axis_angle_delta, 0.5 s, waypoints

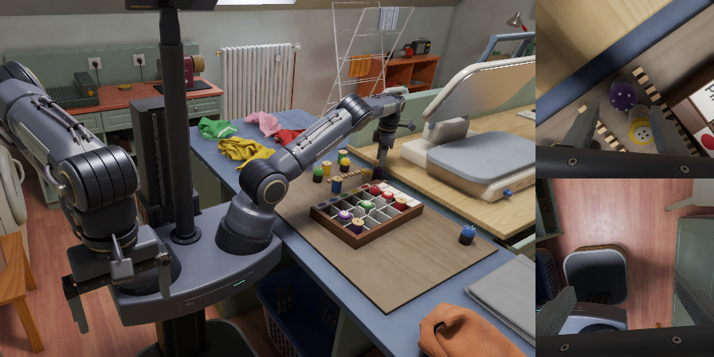R 370 -246 1137, 0 0 -100, 0 -100 0, 110. L -25 797 953, 0 0 -100, 75 -66 0, 55. Base. Camera 813 -304 1598, -71 49 -50, 55 84 4

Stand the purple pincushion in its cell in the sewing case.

right position: 0.0 0.0 0.0
left position: -0.1 0.3 -4.2; rotation: 0.99 0.11 0.08 0.3
base: 0.0 0.0 0.0
